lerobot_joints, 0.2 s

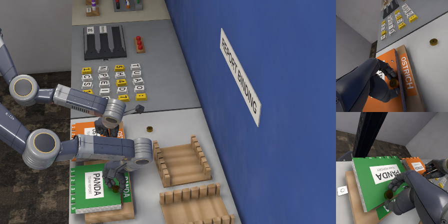R joints 21 60 -75 29 93 -92 -127, 513 -181 933, 0 1 -100, -65 76 0, 29, tips 15 25 124, 24 69 125, 7 69 125, -10 40 66, -22 39 59. L joints -46 55 62 33 -80 -95 124, 511 77 931, 0 0 -100, 28 -96 0, 29, tips 14 -25 125, 23 -69 126, 7 -69 125, -10 -40 66, -21 -39 60. Torso joints 766. Base. Camera 520 -1451 2135, 11 81 -58, 99 -14 0
{"right_j1.pos": 21.1, "right_j2.pos": 59.8, "right_j3.pos": -74.9, "right_j4.pos": 29.1, "right_j5.pos": 93.2, "right_j6.pos": -91.9, "right_j7.pos": -126.8, "right_grip.pos": 31, "right_thumb_x.pos": 14.9, "right_thumb_y.pos": 24.6, "right_thumb_z.pos": 124.2, "right_index_x.pos": 23.6, "right_index_y.pos": 69.0, "right_index_z.pos": 124.9, "right_middle_x.pos": 6.6, "right_middle_y.pos": 68.9, "right_middle_z.pos": 124.9, "right_ring_x.pos": -10.2, "right_ring_y.pos": 40.0, "right_ring_z.pos": 66.1, "right_little_x.pos": -21.6, "right_little_y.pos": 39.5, "right_little_z.pos": 59.3, "left_j1.pos": -45.6, "left_j2.pos": 55.2, "left_j3.pos": 62.4, "left_j4.pos": 33.4, "left_j5.pos": -80.2, "left_j6.pos": -94.7, "left_j7.pos": 124.4, "left_grip.pos": 30, "left_thumb_x.pos": 14.5, "left_thumb_y.pos": -25.0, "left_thumb_z.pos": 124.6, "left_index_x.pos": 23.3, "left_index_y.pos": -68.8, "left_index_z.pos": 125.7, "left_middle_x.pos": 6.6, "left_middle_y.pos": -68.8, "left_middle_z.pos": 125.4, "left_ring_x.pos": -9.8, "left_ring_y.pos": -40.0, "left_ring_z.pos": 66.0, "left_little_x.pos": -21.1, "left_little_y.pos": -39.4, "left_little_z.pos": 59.5, "t1.pos": 766.5, "forward.pos": 0.0, "left.pos": 0.0, "turn_left.pos": 0.0}

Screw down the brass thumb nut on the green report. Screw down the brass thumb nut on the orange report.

{"right_j1.pos": 20.7, "right_j2.pos": 59.9, "right_j3.pos": -74.9, "right_j4.pos": 28.4, "right_j5.pos": 93.1, "right_j6.pos": -91.8, "right_j7.pos": -127.0, "right_grip.pos": 31, "right_thumb_x.pos": 15.1, "right_thumb_y.pos": 24.7, "right_thumb_z.pos": 124.2, "right_index_x.pos": 23.6, "right_index_y.pos": 68.8, "right_index_z.pos": 124.8, "right_middle_x.pos": 6.6, "right_middle_y.pos": 68.9, "right_middle_z.pos": 125.0, "right_ring_x.pos": -10.3, "right_ring_y.pos": 40.6, "right_ring_z.pos": 65.4, "right_little_x.pos": -20.9, "right_little_y.pos": 39.6, "right_little_z.pos": 58.8, "left_j1.pos": -45.2, "left_j2.pos": 55.3, "left_j3.pos": 62.4, "left_j4.pos": 32.8, "left_j5.pos": -80.2, "left_j6.pos": -94.7, "left_j7.pos": 124.5, "left_grip.pos": 29, "left_thumb_x.pos": 14.6, "left_thumb_y.pos": -25.0, "left_thumb_z.pos": 124.7, "left_index_x.pos": 23.3, "left_index_y.pos": -68.7, "left_index_z.pos": 125.8, "left_middle_x.pos": 6.6, "left_middle_y.pos": -68.3, "left_middle_z.pos": 125.4, "left_ring_x.pos": -9.9, "left_ring_y.pos": -40.6, "left_ring_z.pos": 65.8, "left_little_x.pos": -20.9, "left_little_y.pos": -39.5, "left_little_z.pos": 59.5, "t1.pos": 766.5, "forward.pos": 0.0, "left.pos": -0.1, "turn_left.pos": 0.0}
